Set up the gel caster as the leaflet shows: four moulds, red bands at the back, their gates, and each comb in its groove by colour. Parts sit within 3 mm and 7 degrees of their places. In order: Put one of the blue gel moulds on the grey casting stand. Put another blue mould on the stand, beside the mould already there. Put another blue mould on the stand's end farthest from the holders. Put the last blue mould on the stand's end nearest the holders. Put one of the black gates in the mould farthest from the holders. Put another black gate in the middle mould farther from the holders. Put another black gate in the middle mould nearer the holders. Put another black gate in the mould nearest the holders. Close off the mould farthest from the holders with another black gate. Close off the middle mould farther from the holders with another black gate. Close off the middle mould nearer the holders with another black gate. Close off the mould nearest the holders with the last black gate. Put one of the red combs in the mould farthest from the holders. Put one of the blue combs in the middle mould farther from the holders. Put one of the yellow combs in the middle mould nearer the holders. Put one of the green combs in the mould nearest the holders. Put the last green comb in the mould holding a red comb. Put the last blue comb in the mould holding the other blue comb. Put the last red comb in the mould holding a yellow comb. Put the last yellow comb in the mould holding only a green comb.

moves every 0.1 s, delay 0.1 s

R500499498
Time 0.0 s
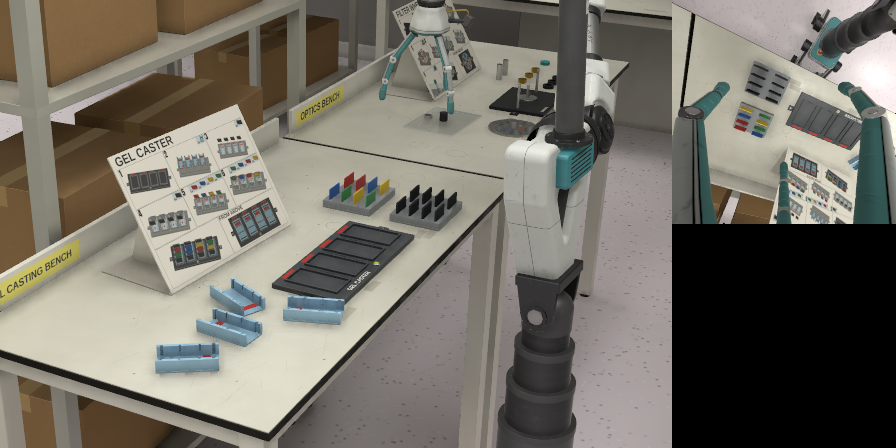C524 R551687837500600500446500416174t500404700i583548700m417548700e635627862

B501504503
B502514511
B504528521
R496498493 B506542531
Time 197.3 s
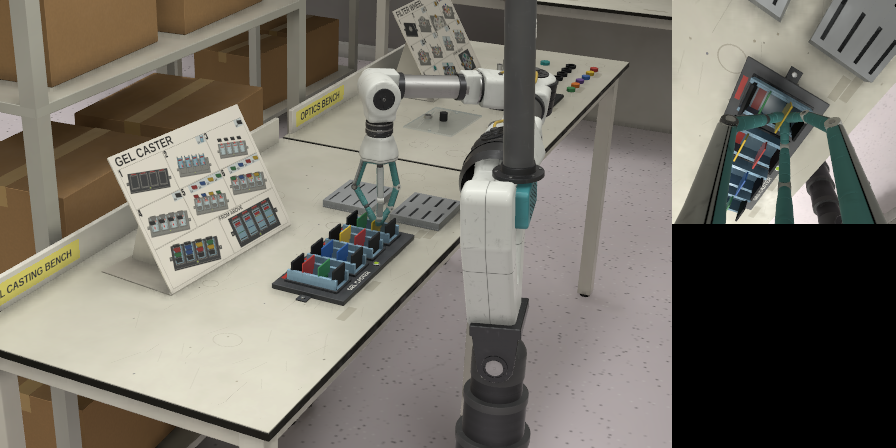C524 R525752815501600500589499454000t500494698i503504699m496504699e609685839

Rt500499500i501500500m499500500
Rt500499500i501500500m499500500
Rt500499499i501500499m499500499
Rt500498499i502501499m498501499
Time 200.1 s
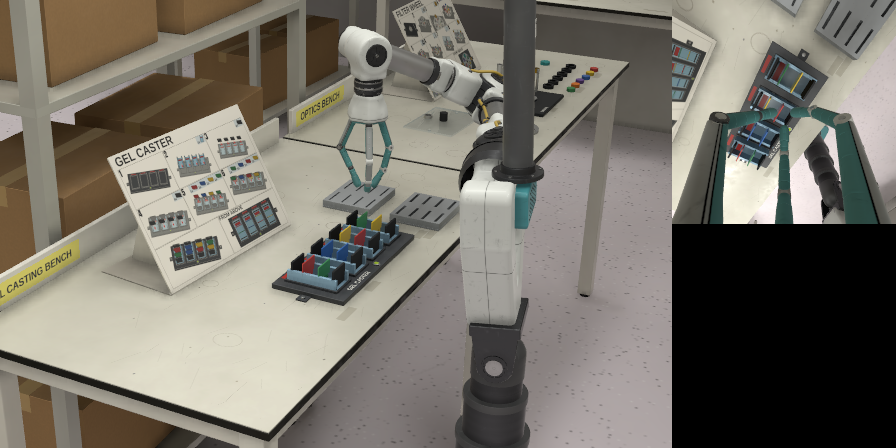C524 R518726804500600500589499454023t500481699i516509700m484510699e587690843

done
